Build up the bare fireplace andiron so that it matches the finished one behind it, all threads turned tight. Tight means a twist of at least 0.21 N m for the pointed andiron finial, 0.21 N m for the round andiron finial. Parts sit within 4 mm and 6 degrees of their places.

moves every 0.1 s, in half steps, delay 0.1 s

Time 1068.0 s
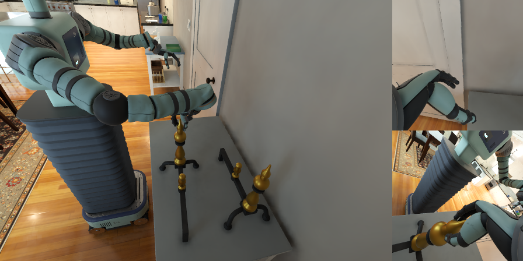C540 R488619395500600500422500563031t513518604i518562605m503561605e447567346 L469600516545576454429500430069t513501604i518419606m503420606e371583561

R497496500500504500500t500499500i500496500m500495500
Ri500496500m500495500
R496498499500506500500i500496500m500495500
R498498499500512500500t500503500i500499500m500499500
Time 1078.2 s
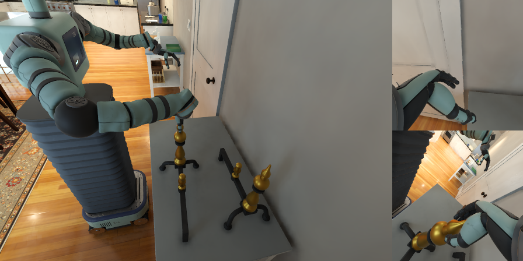C540 R488619395500600500482500598037t512515604i518564605m503565606e436563329 L469599516545576454429500430069t513501604i518419606m503420606e371583561

R496498502500396500500
R497498500497408500500
R497496500497448500500
hold
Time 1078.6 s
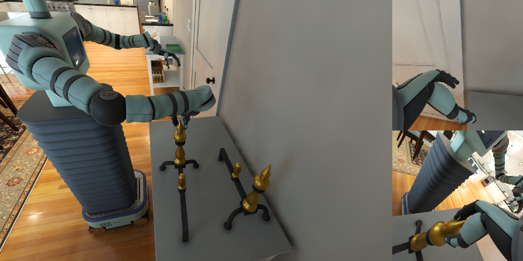C540 R488619396500600501422499563037t512515604i518564605m503565606e447566345 L469600516545576454429500430069t513501604i518419606m503420606e371583561

hold
R498498496498500499500
hold
R498498499t501504500i500496500m500495499
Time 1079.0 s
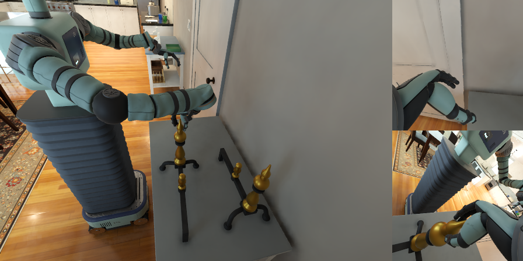C540 R488619395500600500422500562037t512515604i518564605m503565606e447566346 L468599516545576454429500430069t513501604i518419606m503420606e371583561

Rt501505500i500495500m500494499
R497498500500502500500i500495500
R497498500500504500500t500504500i500495500m500495500
R497496497t500499500i500495500m500496500
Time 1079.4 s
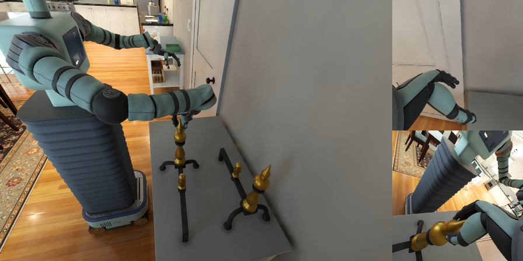C540 R488619395500600500422500563028t513519604i518559605m503559605e447566346 L469600516545576454429500430069t513501604i518419606m503420606e371583561

R497496497500504500500i500499500m500496500
R498498499500508500500t500501500i500498499m501500500
R498498499500514500500t501508499i500494498m501498499
R498498499500524500500t501514497i499490497m500496498
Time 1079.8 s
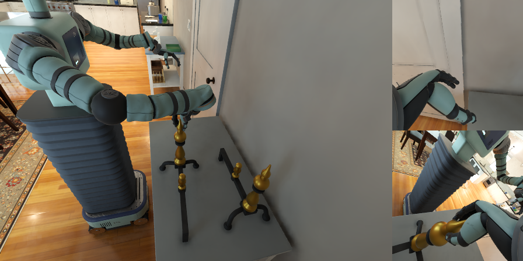C540 R488619395500600500426500567027t513518604i518558605m503557605e447566345 L468599516545576454429500430069t513501604i518419606m503420606e371583561

R498496499500546500500t501516496i499488497m500495498
R498496499501566498500e469492449
R497496500500584497500t502515496m500495499
R497496500498596499500
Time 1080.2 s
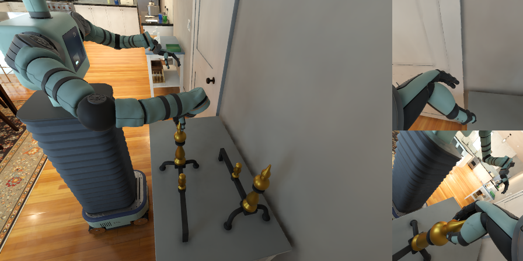C540 R488619395500600499458501591024t512521604i518557605m503557605e442565337 L468599516545576454429500430069t513501604i518419606m503420606e371583561

R498496499501600498500
R498498499501600498500
R498498499501600498500
R498498499501598498500
